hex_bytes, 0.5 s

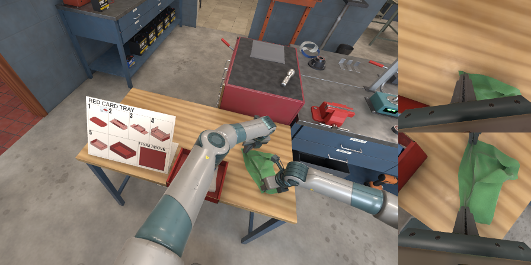R 382 829 346, -5 98 19, 97 0 24, 3. L 326 831 558, -3 99 15, 99 0 16, 2. Base. Camera 1650, 6 78 62, 100 -8 0

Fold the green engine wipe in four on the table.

800800800800800800FB87F57F27EE800800800FBC800800800
